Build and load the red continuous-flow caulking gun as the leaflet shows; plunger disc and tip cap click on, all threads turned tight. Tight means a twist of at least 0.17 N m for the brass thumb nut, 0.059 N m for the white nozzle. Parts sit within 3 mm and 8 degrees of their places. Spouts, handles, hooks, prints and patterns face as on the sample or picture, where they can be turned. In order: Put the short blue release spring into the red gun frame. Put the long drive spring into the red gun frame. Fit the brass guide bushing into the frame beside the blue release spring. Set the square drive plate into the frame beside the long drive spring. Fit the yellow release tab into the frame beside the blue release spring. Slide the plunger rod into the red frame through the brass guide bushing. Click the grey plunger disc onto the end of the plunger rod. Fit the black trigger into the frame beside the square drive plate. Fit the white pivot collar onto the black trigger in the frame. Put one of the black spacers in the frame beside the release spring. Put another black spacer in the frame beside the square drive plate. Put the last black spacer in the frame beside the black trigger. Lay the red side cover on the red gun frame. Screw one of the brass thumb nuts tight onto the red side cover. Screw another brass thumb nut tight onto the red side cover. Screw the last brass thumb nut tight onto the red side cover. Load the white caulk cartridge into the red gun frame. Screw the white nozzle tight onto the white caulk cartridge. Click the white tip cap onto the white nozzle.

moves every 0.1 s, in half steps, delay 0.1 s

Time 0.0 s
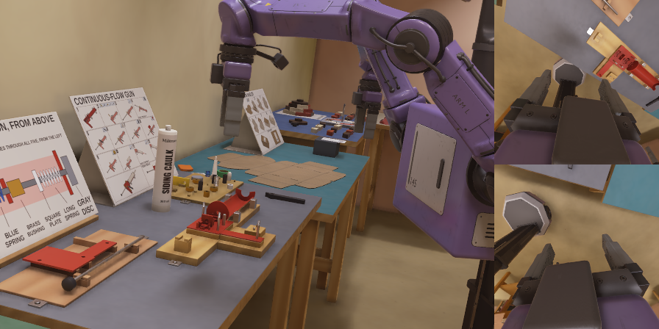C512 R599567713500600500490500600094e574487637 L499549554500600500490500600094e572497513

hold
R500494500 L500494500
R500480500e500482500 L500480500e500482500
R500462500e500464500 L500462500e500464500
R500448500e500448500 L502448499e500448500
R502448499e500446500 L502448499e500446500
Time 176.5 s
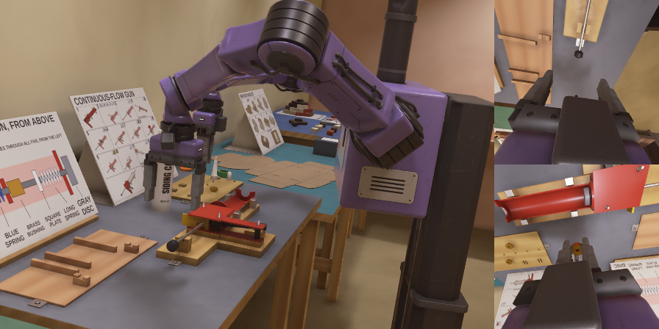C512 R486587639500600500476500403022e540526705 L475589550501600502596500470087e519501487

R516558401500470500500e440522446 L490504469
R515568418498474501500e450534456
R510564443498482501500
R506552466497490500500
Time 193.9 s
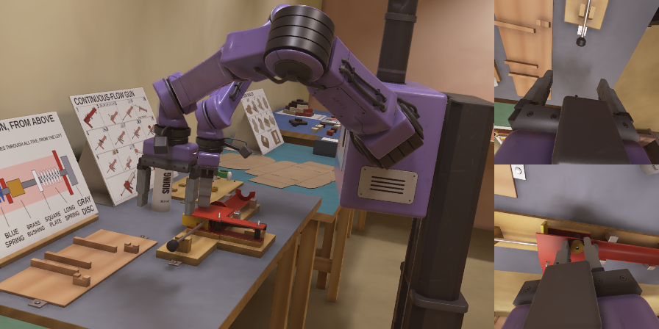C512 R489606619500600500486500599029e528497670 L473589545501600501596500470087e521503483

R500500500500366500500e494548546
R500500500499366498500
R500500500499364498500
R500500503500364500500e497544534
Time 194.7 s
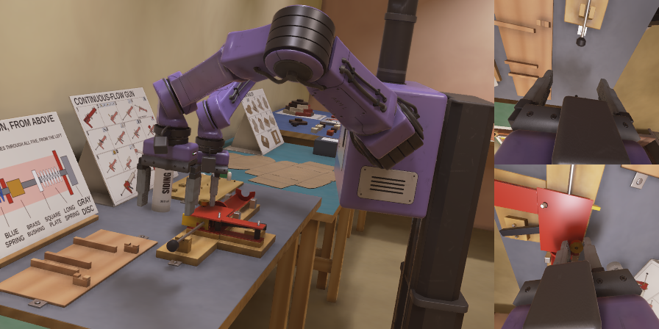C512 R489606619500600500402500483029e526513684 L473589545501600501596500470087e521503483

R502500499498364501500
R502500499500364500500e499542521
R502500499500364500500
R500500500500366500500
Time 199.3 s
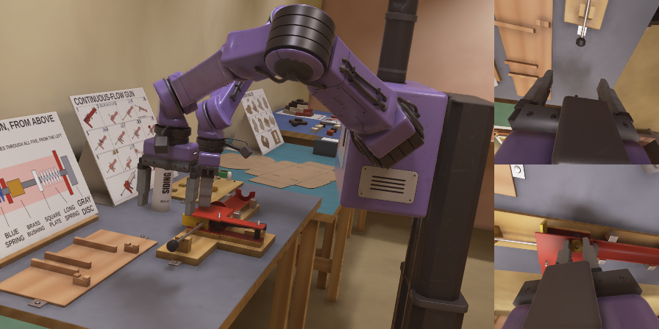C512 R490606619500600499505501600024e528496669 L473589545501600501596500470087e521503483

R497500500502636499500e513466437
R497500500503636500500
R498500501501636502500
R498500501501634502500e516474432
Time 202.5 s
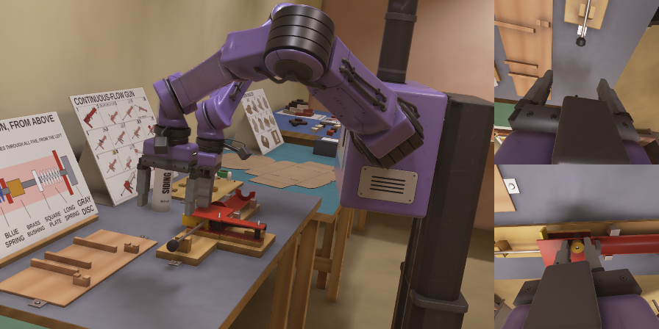C512 R489606619500600500506500600029e528496669 L473589545501600501596500470087e521503483

R501500502500366500500e491548549
R500500500500366500500
R500500500500366500500e495550541
R500502500500366500500
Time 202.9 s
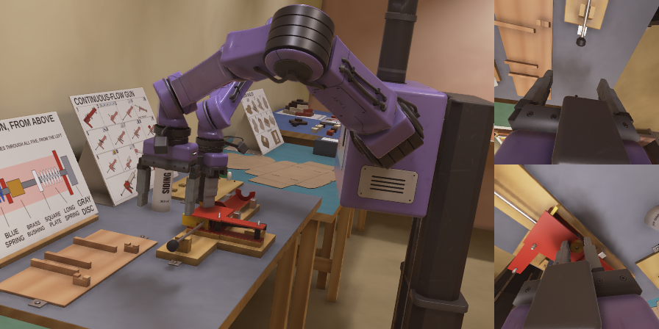C512 R489606619500600500432500574029e526504678 L473589545501600501596500470087e521503483

R501502502500366500500e497548534
R500500500500364500500
R500500500500364500500e497544528
R500500500500364500500
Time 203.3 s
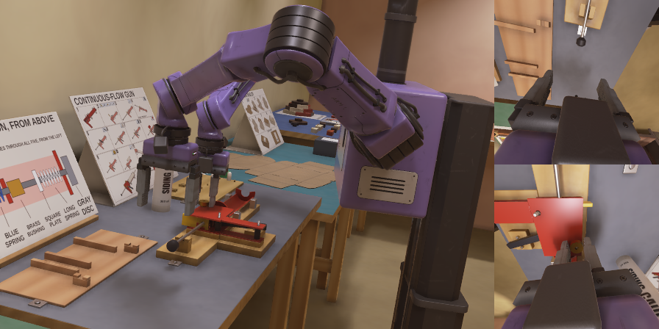C512 R489606619500600500400500503029e526512684 L473589545501600501596500470087e521503483

R500500500500366500500e499542524
R500500500500366500500
R500500500500366500500
R500500500500364500500e501538517
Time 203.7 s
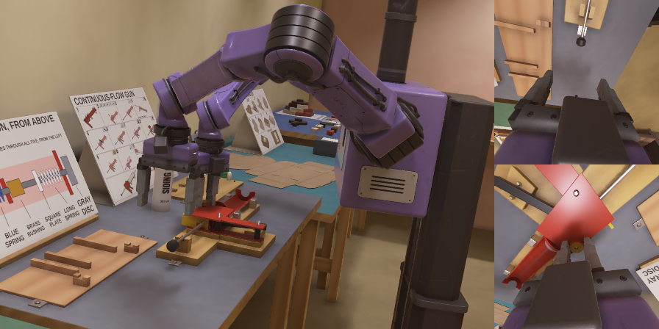C512 R489606619500600500428500430029e525519687 L473589545501600501596500470087e521503483

R500500500498364501500
R500500500498366501500
R500500500500366500500e502534512
R500500500500366500500
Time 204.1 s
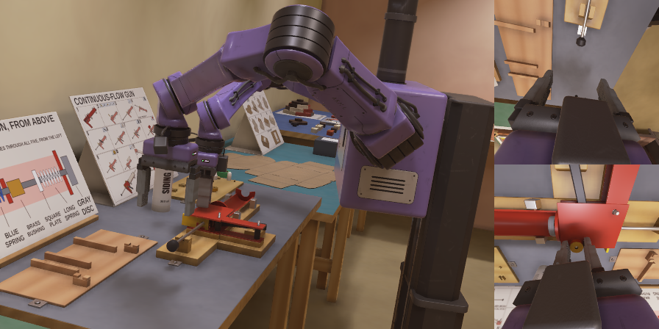C512 R489606619500600500500500400029e526525690 L473589545501600501596500470087e521503483

R502500499500364500500e503538513
R500500500500364500500
R501500502500364500500
R501500502500372500500e502530506
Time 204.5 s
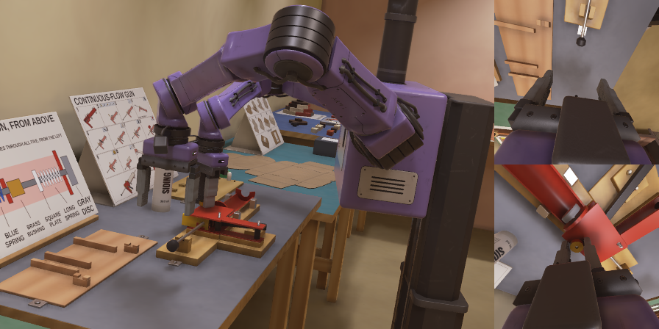C512 R489606619500600500572500431029e526531692 L473589545501600501596500470087e521503483

R500500500500410500500
R502500499499452498500
hold
R500500500500498500490
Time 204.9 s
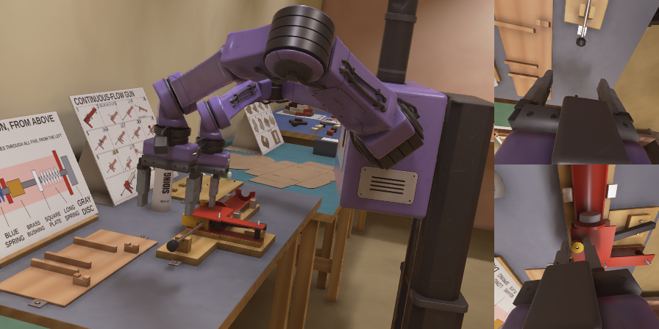C512 R489606619500600500598500483029e526535693 L473589545501600501596500470087e521503483

hold
hold
hold
hold
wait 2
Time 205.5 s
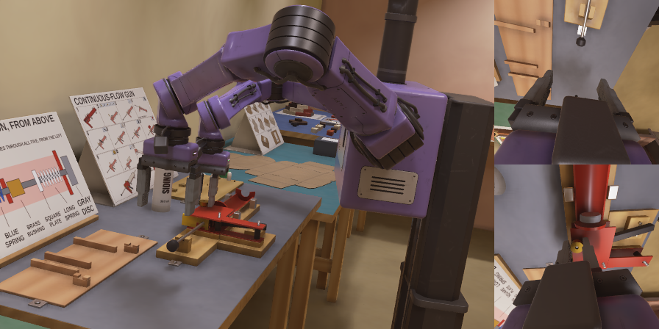C512 R489606619500600500599500484024e526535693 L473589545501600501596500470087e521503483

R500500500500546500500
R500500500500590500500e498480494
R500500500500626500500
R500500500500636500500e499474496
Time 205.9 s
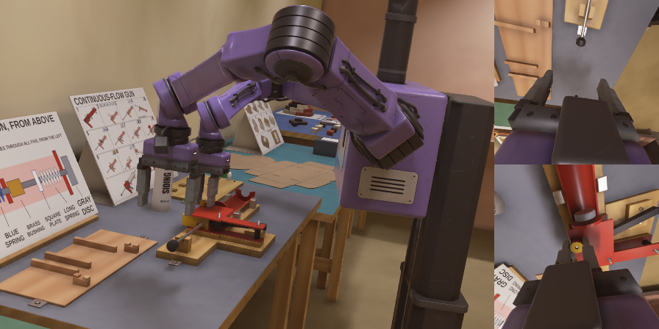C512 R489606619500600500589500454024e526533692 L473589545501600501596500470087e521503483

R500500500500638500500
R500500500500638500500
R500500500500638500500e498466488
R500500500502638499500
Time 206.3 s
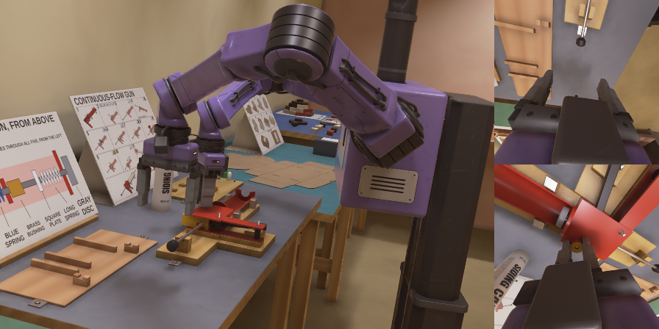C512 R489606619500600500528500404024e526528691 L473589545501600501596500470087e521503483

R500500500502638499500e497468484
R500500500502638499500
R500500500501638502500e500468487
R500500500501638502500
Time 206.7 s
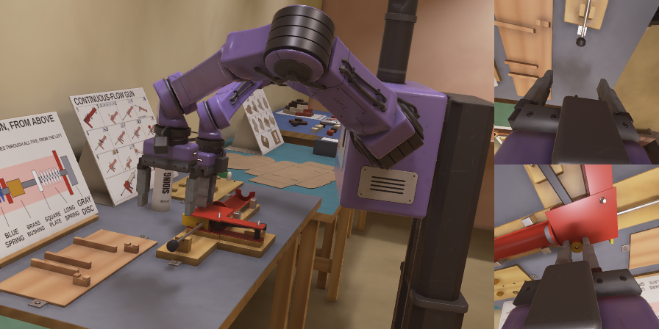C512 R489607619500600500449500414024e526522689 L473589545501600501596500470087e521503483

R500500500500638500500
R500500500500638500500e499460477
R500500500500638500500
R500500500502640499490
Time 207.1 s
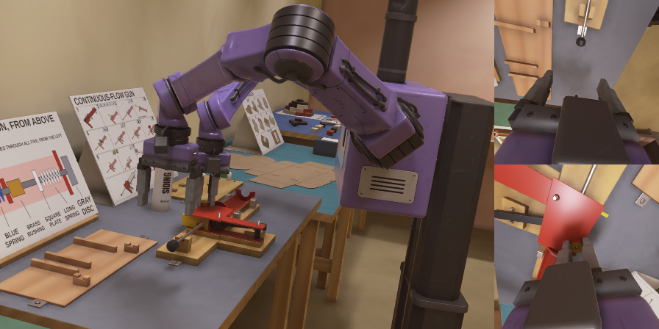C512 R489607619500600500402500478024e526515686 L473589545501600501596500470087e521503483

R500500500502638499500e502458467
R500500500500638500500
R499500498500638500500e503460466
R499500498500638500500
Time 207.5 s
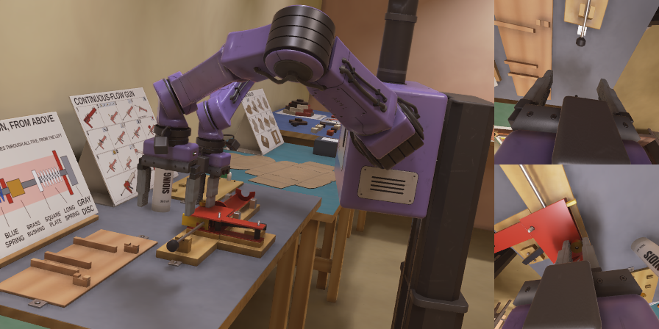C512 R489607619500600500417500556024e526508681 L473589545501600501596500470087e521503483

R499500498500638500500
R500500500500638500500e507454452
R500500500500638500500
R500500500500638500500e511458447
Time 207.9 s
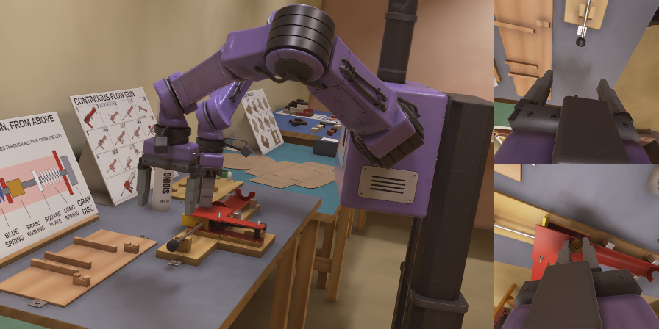C512 R489607619500600500484500599024e527499673 L473589545501600501596500470087e521503483

R500500500500638500500
R500500500500638500500e513460437
R500500500500638500500
R500500500500638500500e513468432
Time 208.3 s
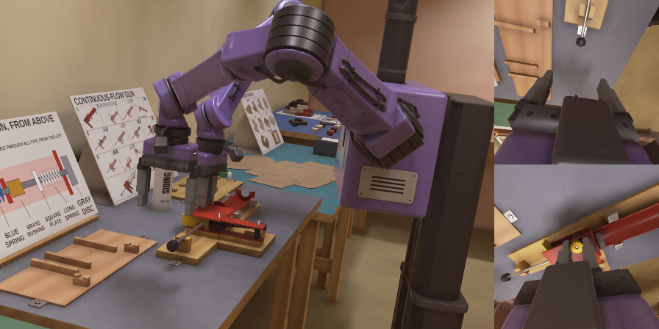C512 R489607619500600500562500579024e529492663 L473589545501600501596500470087e521503483

R500500500502638499500
R500500500502638499500e517476429
R500500500502638499500
R500500500503630500500e516484435
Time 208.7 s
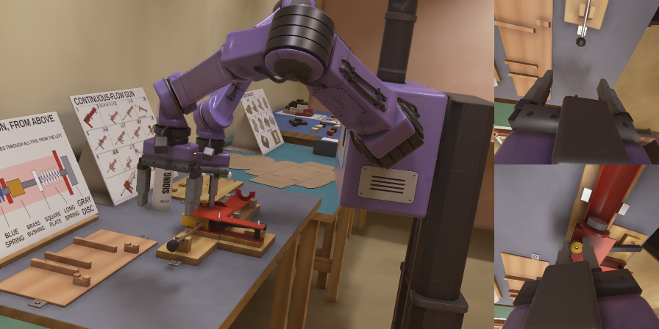C512 R489607619500600499600500508024e532487652 L473589545501600501596500470087e521503483

R500500500503592500500
hold
R500500500500514500500
hold
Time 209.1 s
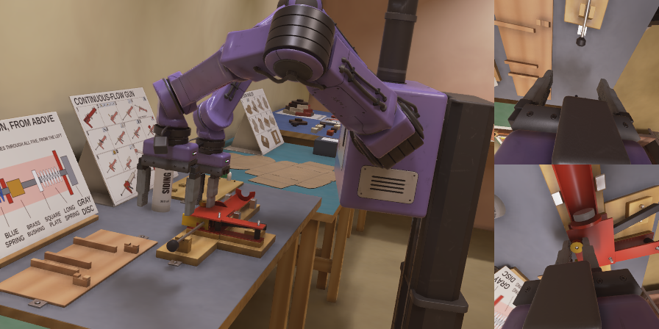C512 R489607619500600500591500459024e534485643 L473589545501600501596500470087e521503483

hold
R500500500500544500500e511496463
R500500500500582500500
R500500500500580500500
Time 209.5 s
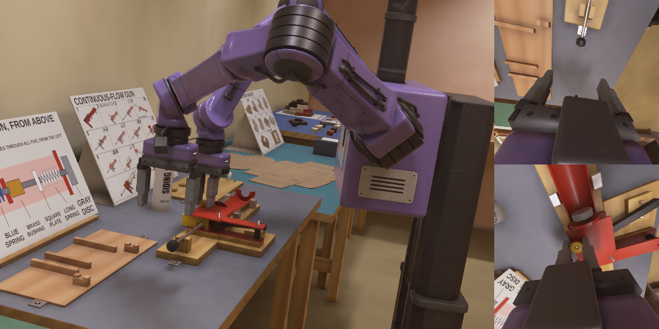C512 R489607619500600500586500448024e534484642 L473589545501600501596500470087e521503483

hold
hold
hold
hold
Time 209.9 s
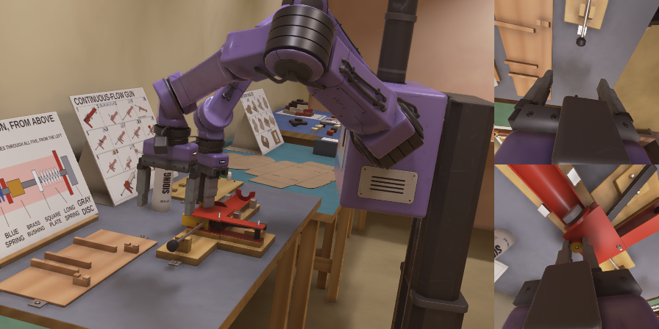C512 R489607619500600500568500427024e536484636 L473589545501600501596500470087e521503483

R500500500500502500510
R500500500500502500505
R500500500500494500500
R500500500500456500500
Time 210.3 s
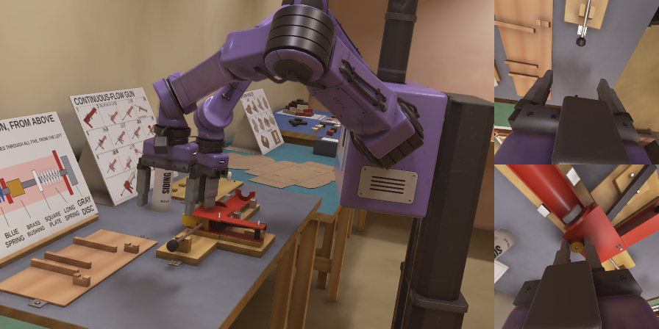C512 R489607619500600500567500426029e536484636 L473589545501600501596500470087e521503483

R500500500500414500500
R500500500500382500500e485506554
R500500500500370500500
R500500500500368500500
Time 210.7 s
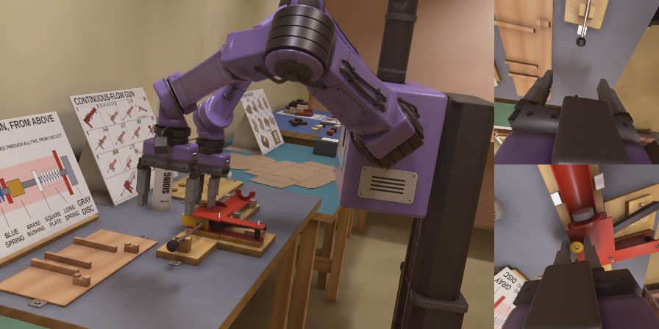C512 R489607619500600500594500467029e535484640 L473589545501600501596500470087e521503483

R500500500500368500500e482516567
R500500500500368500500
R498500501500376500500
R498500501500412500500
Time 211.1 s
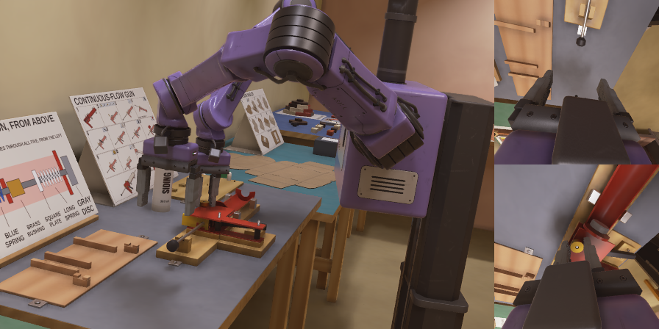C512 R489607619500600500590500544029e532487651 L473589545501600501596500470087e521503483

hold
R500500500500486500500
R502500499500498500471
hold
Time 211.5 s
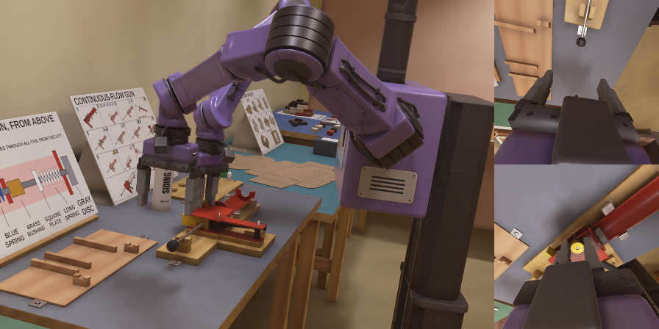C512 R489607619500600500573500568025e530489656 L473589545501600501596500470087e521503483

hold
hold
R500500500500508500500
R502500499500546500500e504494486
R502500499500580500500
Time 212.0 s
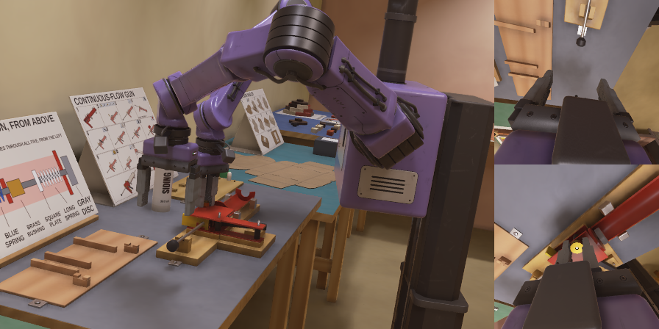C512 R489607619500600501574500567024e530489656 L473589545501600501596500470087e521503483

R499500498498576501500
R500500500500546500500
hold
hold
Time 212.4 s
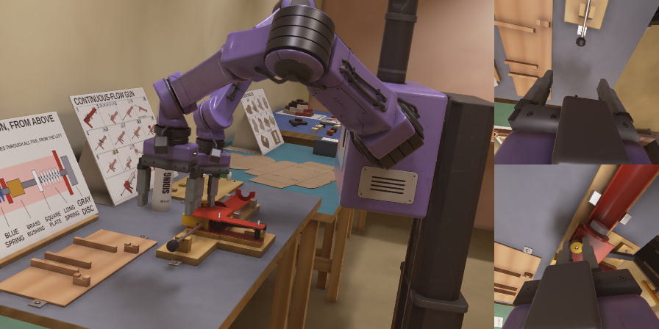C512 R489607619500600500594500535022e531487652 L473589545501600501596500470087e521503483

hold
R500500500500544500500
R500500500500582500500
R500498500500582500500
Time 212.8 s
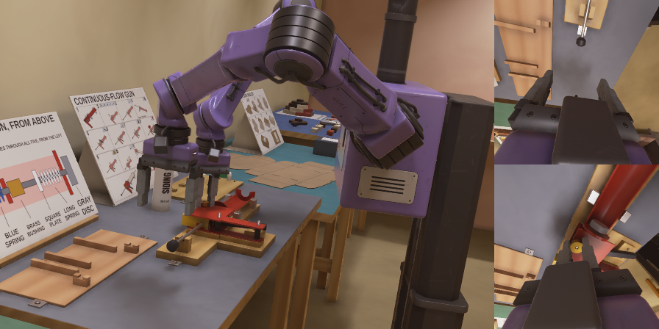C512 R489607619500600500596500530022e532487651 L473589545501600501596500470087e521503483

hold
hold
hold
hold
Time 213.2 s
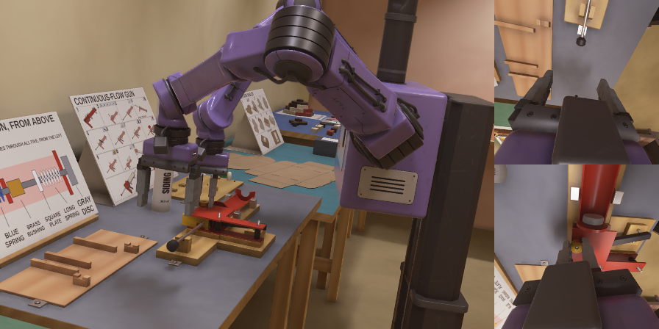C512 R489607619500600500600500496022e533485645 L473589545501600501596500470087e521503483

hold
hold
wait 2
R498498501500502500510
R498498501500502500507
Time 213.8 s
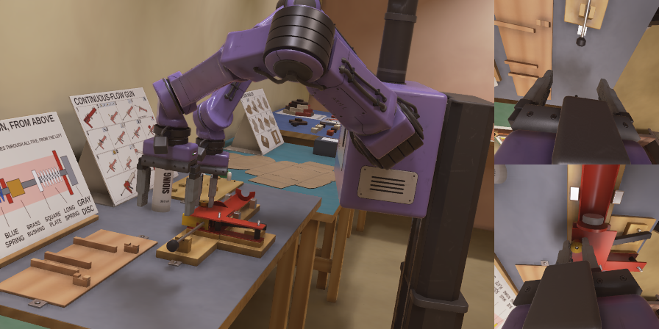C512 R489607619500600500600500495025e533485645 L473589545501600501596500470087e521503483

hold
hold
R501500502500476500500e496502517
R503500500500432500500
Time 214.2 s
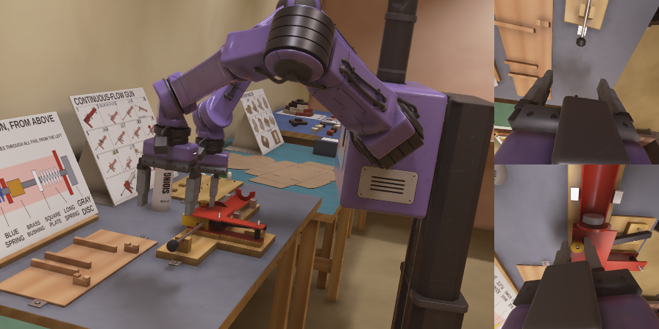C512 R489607619500600500600500494029e533485645 L473589545501600501596500470087e521503483

R503500500500390500500e486516558
R500500500500368500500
R498494501500386500500
R498484501500430500500
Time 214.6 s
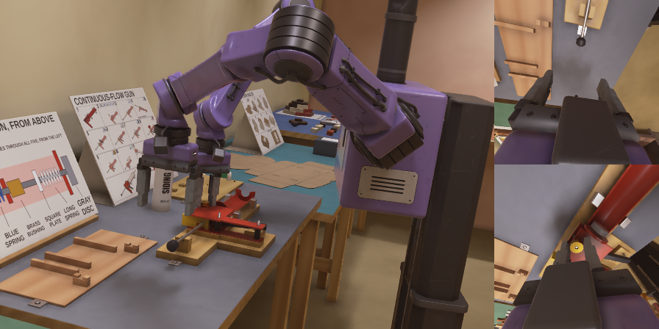C512 R489607619500600500585500553029e531487653 L473589545501600501596500470087e521503483

R500470510500466500500e512494537
R501454520500484500500e524484542
R504450539500482500500e532484557
R503454557500474500500
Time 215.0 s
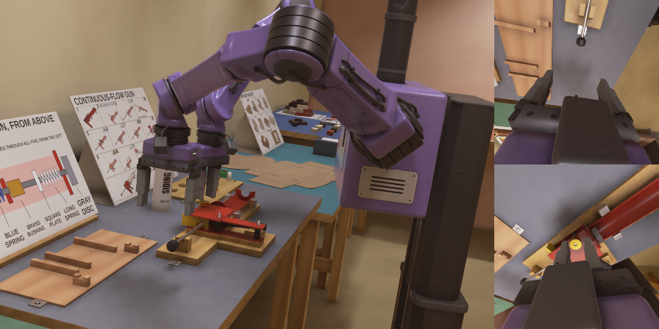C512 R489601621500600500569500572029e533487660 L473589545501600501596500470087e521503483

R505466571500464500500
R503476578500458500500
R504486583500456500509
R503492586500454500500e535522583
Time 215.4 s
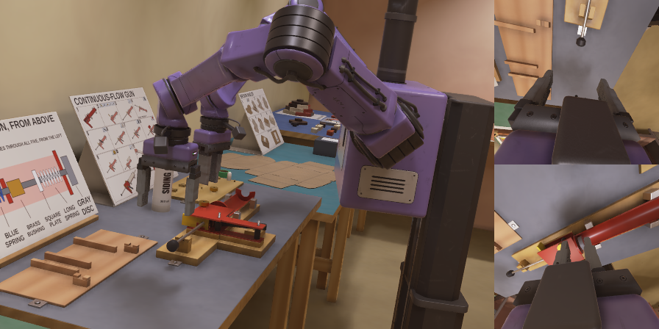C512 R490595633500600500553501585029e539486672 L473589545501600501596500470087e521503483

R505496587502454499500e535528583
R505498587502454499500
R505500587502454499500
R503502586500452500500
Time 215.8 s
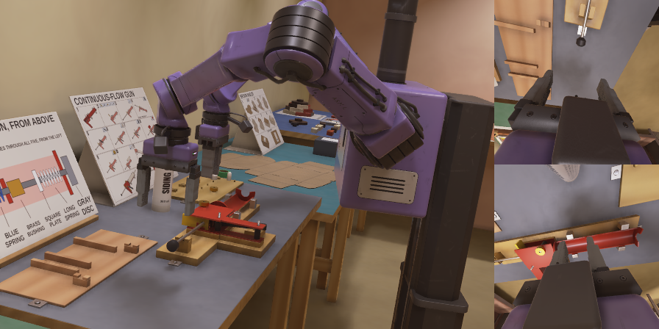C512 R491594648500600500528500596038e545490687 L473589545501600501596500470087e521503483

R503504586500452500500
R503506586500452500500e542540564
R503508588503454500500e541544559
R503510588503454500500
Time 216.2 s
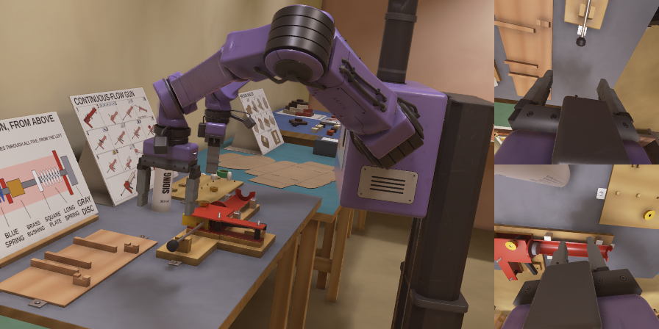C512 R491595663500600499499501600038e553496698 L473589545501600501596500470087e521503483

R503512588503454500500
R503512586500452500500
R505514584500452500500
R505516584500452500500e540552539
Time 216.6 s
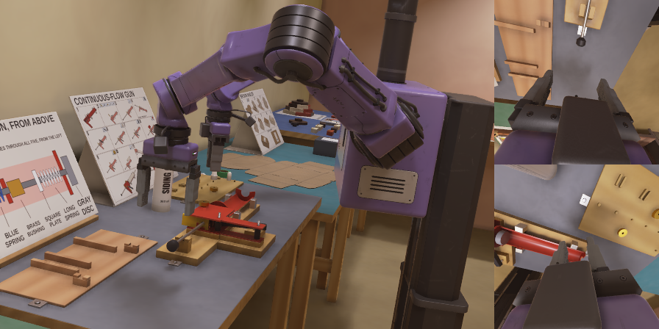C512 R492597678500600500471500596038e560504707 L473589545501600501596500470087e521503483

R505518584502454499500e537554535
R504520583502454499500
R502524581502454499500
R504526580501454502500
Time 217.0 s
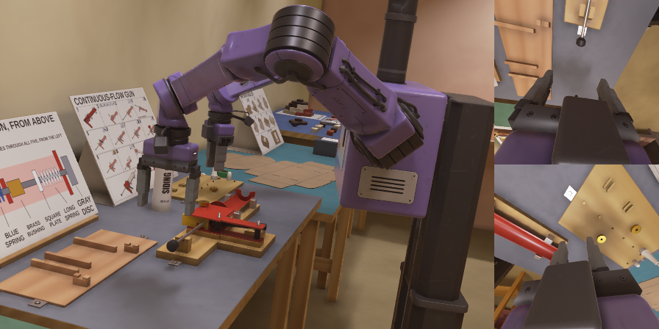C512 R493600692500600499446501584038e567513713 L473589545501600501596500470087e521503483

R504532577501456502500
R503540573501460502500
R501542561500468500500
R501538546502478499500
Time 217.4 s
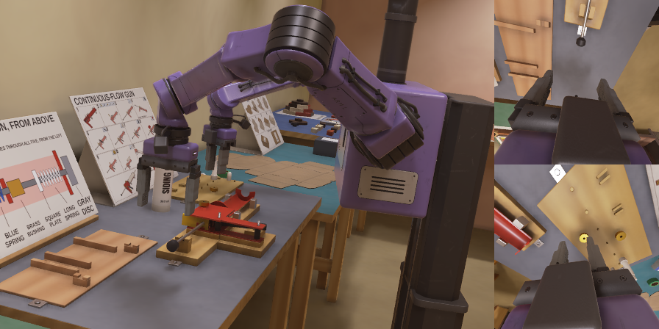C512 R493606705500600500427500568038e571520717 L473589545501600501596500470087e521503483

R502526527
R502514512
R500504503501498502500
hold
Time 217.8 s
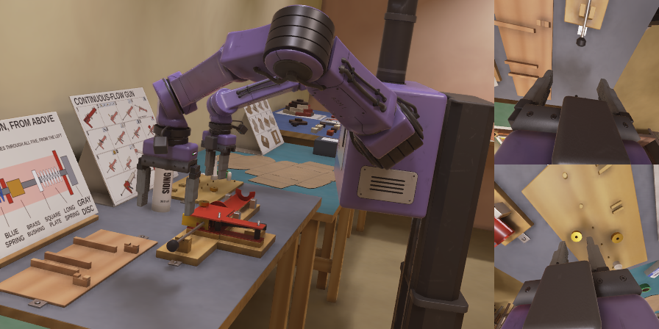C512 R493610710500600500422500562038e570523717 L473589545501600501596500470087e521503483

hold
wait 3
R499500498
hold
hold
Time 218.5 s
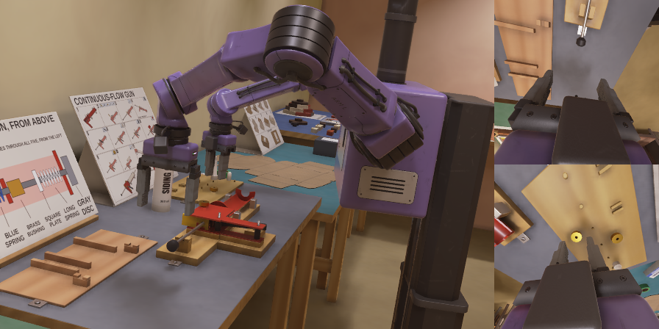C512 R493611710500600500422500562038e570523717 L473589545501600501596500470087e521503483

hold
R500508500
R502516499499502498500
R502532499
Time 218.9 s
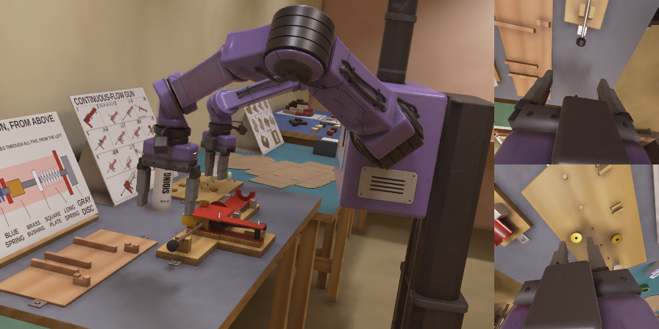C512 R493611710500600500422500562038e570523717 L473589545501600501596500470087e521503483

R500542500
R500546500500502500500
R500538500e487512500
R500526500
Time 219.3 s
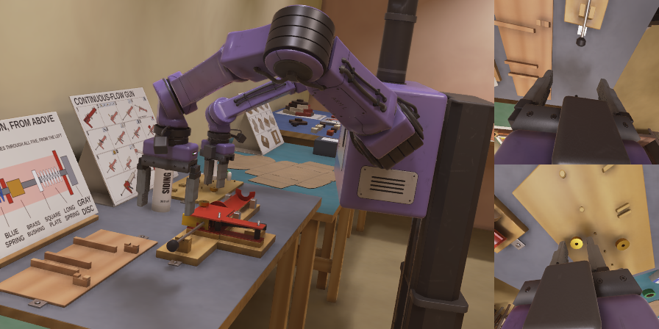C512 R493618710501600500422501563038e567523716 L473589545501600501596500470087e521503483

R500514500
R500506500
R500502500
hold
